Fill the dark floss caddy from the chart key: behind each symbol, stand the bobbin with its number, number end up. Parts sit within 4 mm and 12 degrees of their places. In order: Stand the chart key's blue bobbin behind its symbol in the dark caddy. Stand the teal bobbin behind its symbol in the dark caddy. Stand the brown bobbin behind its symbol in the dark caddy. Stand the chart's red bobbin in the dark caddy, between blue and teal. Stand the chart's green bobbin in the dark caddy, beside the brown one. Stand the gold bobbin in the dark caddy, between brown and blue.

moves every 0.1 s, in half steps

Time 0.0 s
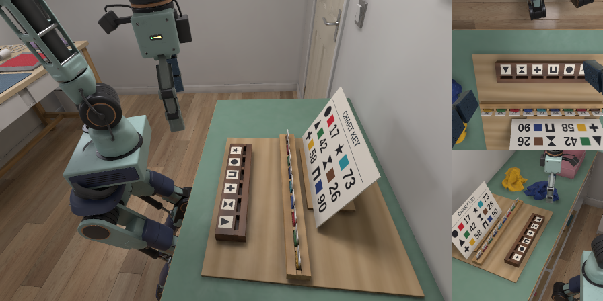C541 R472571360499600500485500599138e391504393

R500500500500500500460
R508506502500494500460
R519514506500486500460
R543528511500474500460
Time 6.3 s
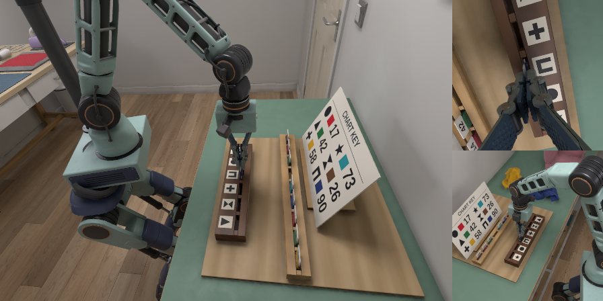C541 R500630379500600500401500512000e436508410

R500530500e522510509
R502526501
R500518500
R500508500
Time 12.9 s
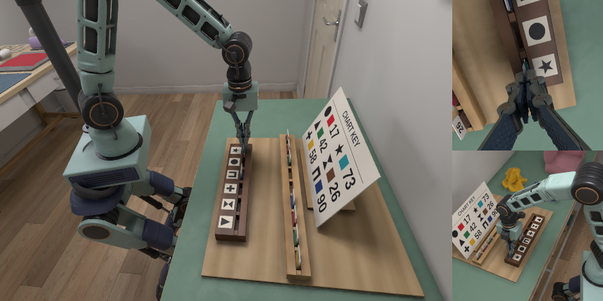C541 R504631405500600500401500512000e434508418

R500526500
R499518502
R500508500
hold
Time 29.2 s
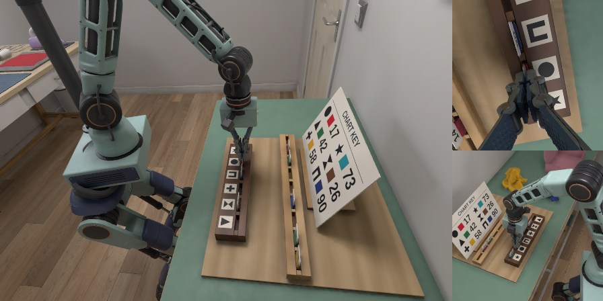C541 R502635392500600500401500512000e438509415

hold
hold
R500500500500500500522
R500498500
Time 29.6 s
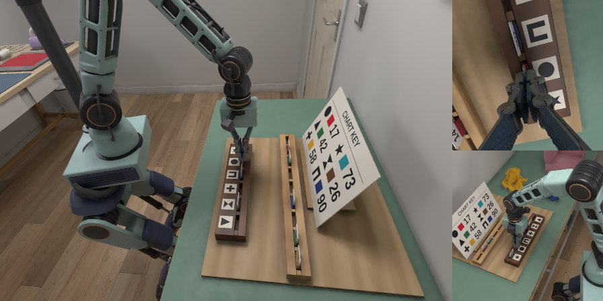C541 R502635392500600500401500512000e438509415

R500490500
R500482500
R504470499
R513460500
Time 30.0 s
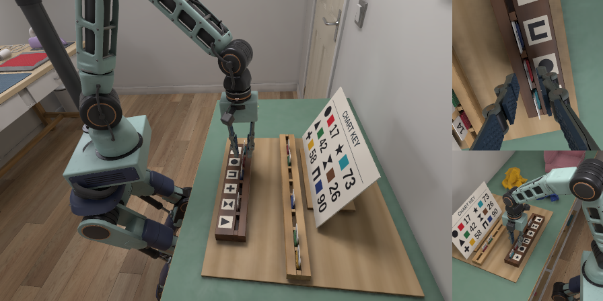C541 R503630392500600500401500512028e435508414

R532464499
R554476500e535514515
R577490501e559528520
R590496499e572538518
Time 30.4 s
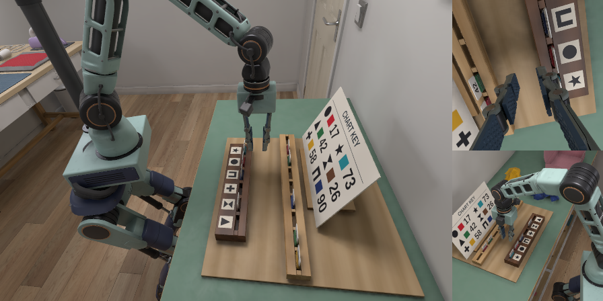C541 R516625392500600500401500512028e441511417

R595500498
R595502498
R580510498
R561518498
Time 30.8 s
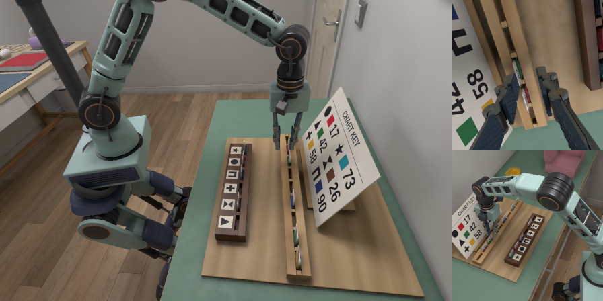C541 R535627392499600500401499512028e458521418

R535522501
R515520500
R504510499
hold
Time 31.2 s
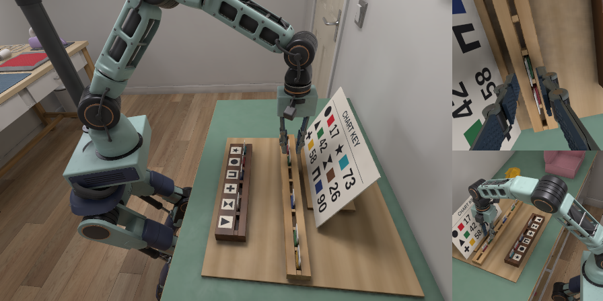C541 R538630392500600500401500512028e462525418

hold
hold
R498516499
R496530499
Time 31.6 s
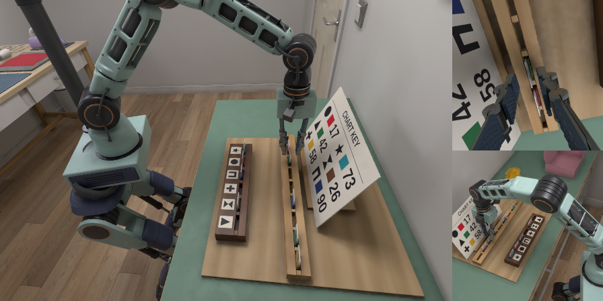C541 R538632392500600500401500512028e462525418

R496532499
R498524499
R500512500
hold
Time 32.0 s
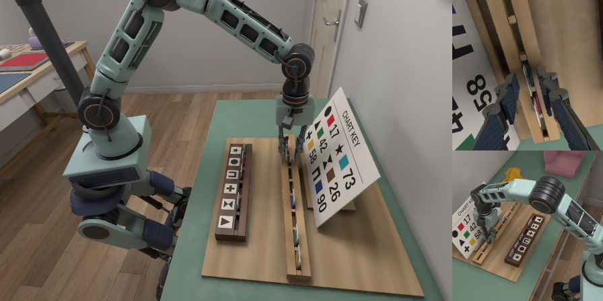C541 R538637392500600500401500512028e464527418

hold
R499500502500500500472
hold
R500500500
hold
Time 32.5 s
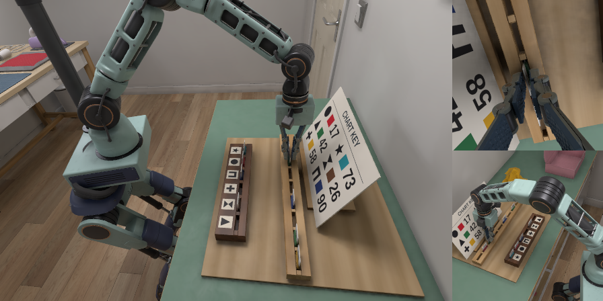C541 R538637392500600500401500512003e464527418

hold
hold
R500498500
R500484500
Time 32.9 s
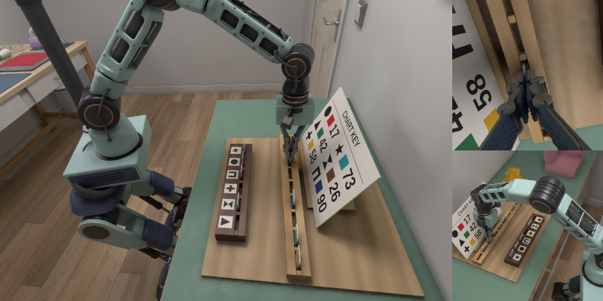C541 R538636392500600500401500512000e464526418

R500466500
R498438499e480482504
R495416494e472476502
R483420480
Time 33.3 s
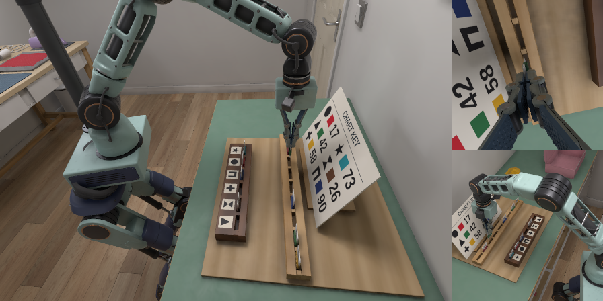C541 R537621391500600500401501512000e459522418

R468438461
R452466439
R440486425
R431498414
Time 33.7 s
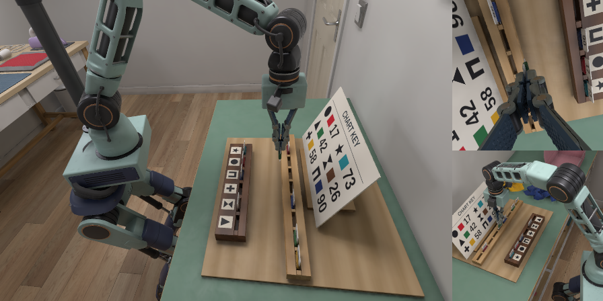C541 R526615377501600500401501512000e451516413

R431500414
R431500414
R432500414
R430500415e482492478
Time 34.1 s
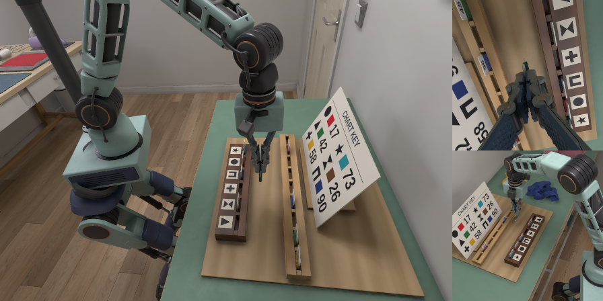C541 R513615360501600500401501512000e445512405

R430502415
R435508419
R443518428
R461536450
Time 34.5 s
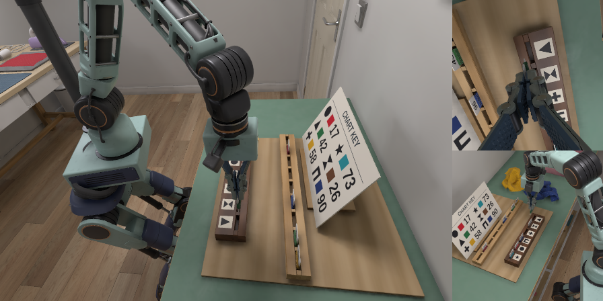C541 R498618341501600501401501512000e442511399

R479554473497500501500
R492552487
R499536497
R500516500
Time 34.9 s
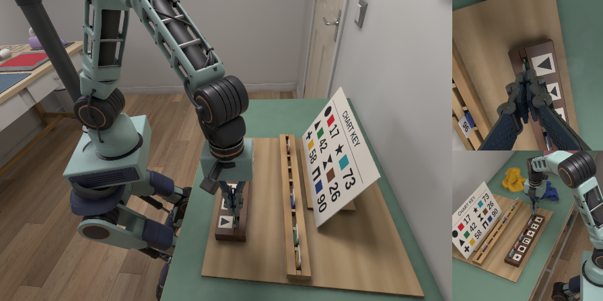C541 R496627338500600500401500512000e446514397

hold
hold
R501506503
R503516505
R501526503
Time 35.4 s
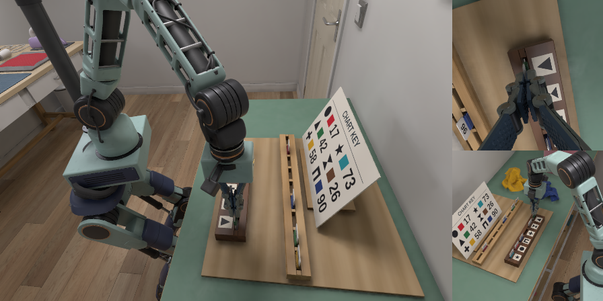C541 R496629339500600500401500512000e447514397

R502532501
R502528501
R500518500
R498508499
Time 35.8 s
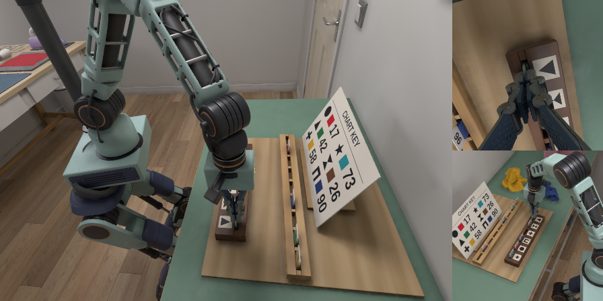C541 R496635339500600500401500512000e450516396

hold
hold
hold
hold
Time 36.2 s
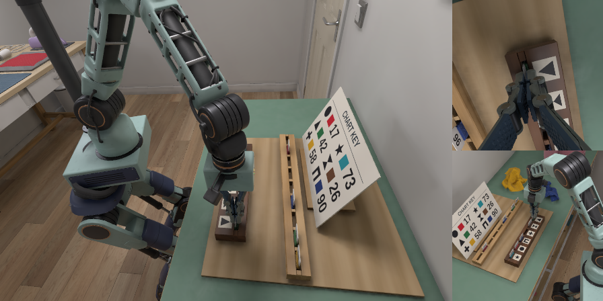C541 R496635339500600500401500512000e450516396

hold
hold
R500498500500500500522
R500496500
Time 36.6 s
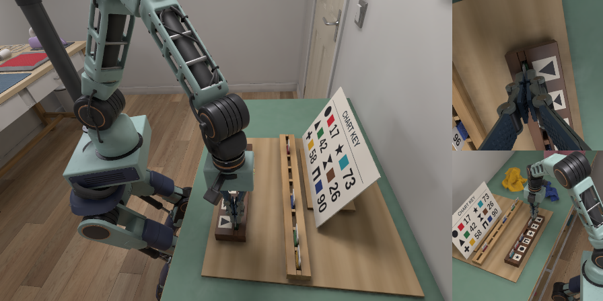C541 R496635339500600500401500512001e450516396

R500490500
R500482500
R505468497e495496509
R512458489
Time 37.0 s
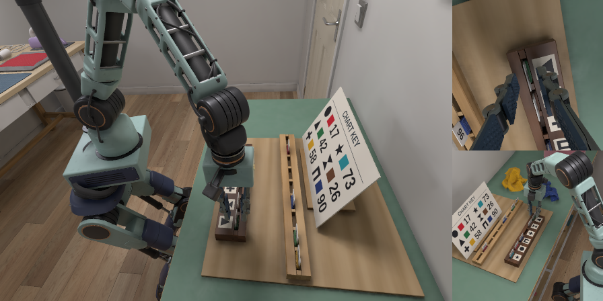C541 R496631339500600500401500512028e449515397

R532464477
R550478459
R569490448
R577498440
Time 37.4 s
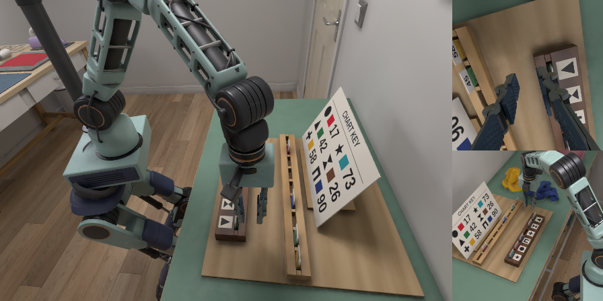C541 R505625332500600500401500512028e456520393

R580500439500500500500
R579502441
R570510449
R555518458
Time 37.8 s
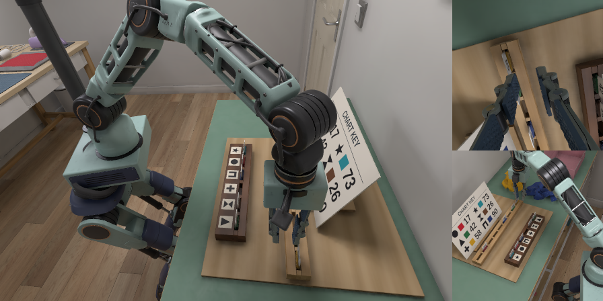C541 R524626318499600501401499512028e468534381

R533522475
R514520490
R505510497
R500504500
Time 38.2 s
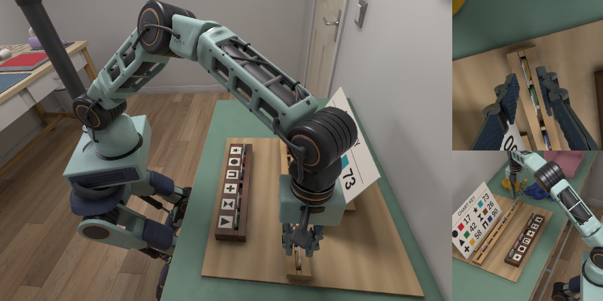C541 R529630315500600500401500512028e471540378

hold
hold
R504514499
R506530500e514516502
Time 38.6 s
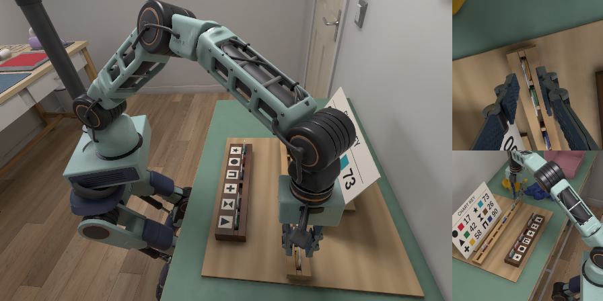C541 R529631315500600500401500512028e471540378

R504532499
R502524501
R498512499
hold
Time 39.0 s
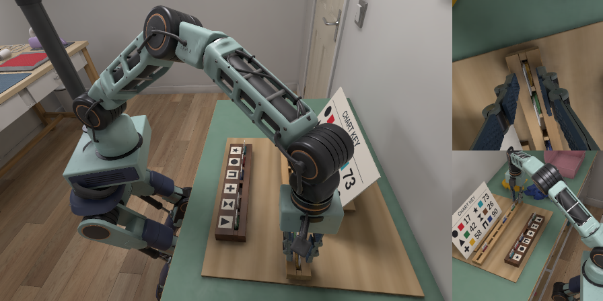C541 R529637315500600500401500512028e473542378

hold
R500500500500500500472
hold
hold
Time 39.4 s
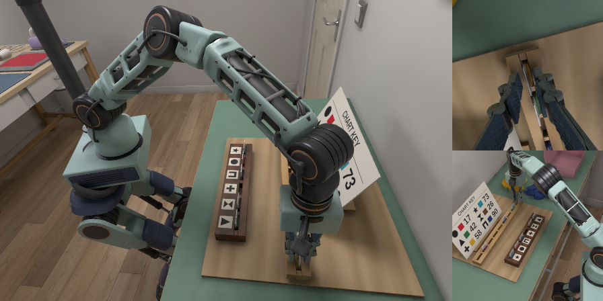C541 R529637315500600500401500512013e473542378

hold
hold
hold
R500498500
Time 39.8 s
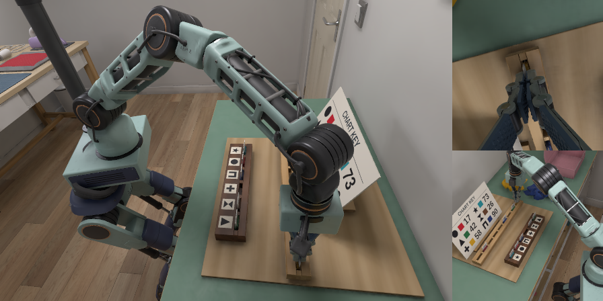C541 R529637315500600500401500512000e473542378

R500486500
R500470500
R500444500
R497424503
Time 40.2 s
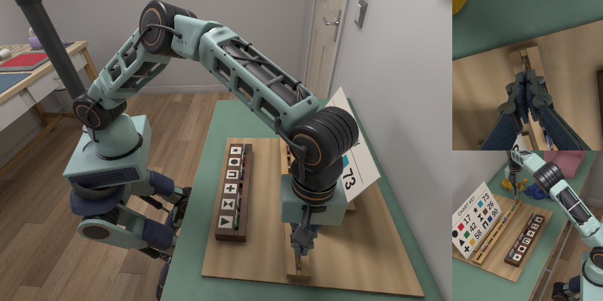C541 R529628315500600500401500512000e472540378

R491420516
R482434532
R471458554
R461480572e463444564
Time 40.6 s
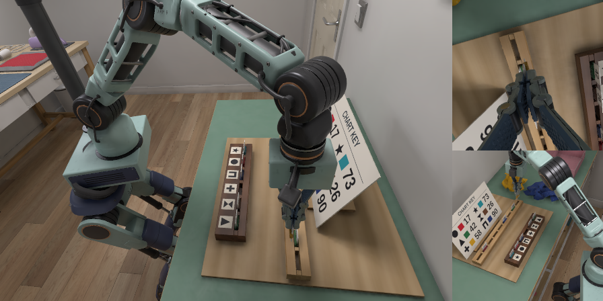C541 R524615324501600500401501512000e465530384

R453494584
R450500587
R450500587
R451500590
